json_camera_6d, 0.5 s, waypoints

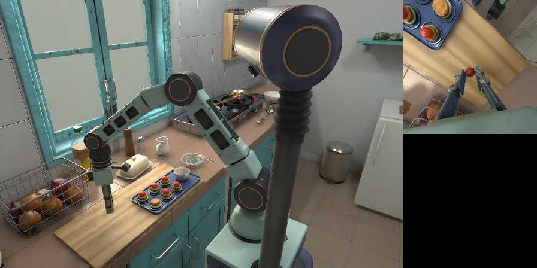R -346 268 992, -1 91 42, 31 41 -86, 26. Base. Camera 750, 0 -91 -42
{"arm": {"position": [-0.346, 0.268, 0.992], "rotation": [0.951, -0.125, 0.283, 0.309, 0.406, -0.860], "gripper": 0.026}, "base": [0.000, 0.000, 0.000]}

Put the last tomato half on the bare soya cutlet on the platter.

{"arm": {"position": [-0.225, 0.252, 1.027], "rotation": [0.951, -0.133, 0.279, 0.309, 0.403, -0.862], "gripper": 0.026}, "base": [0.000, 0.000, 0.000]}
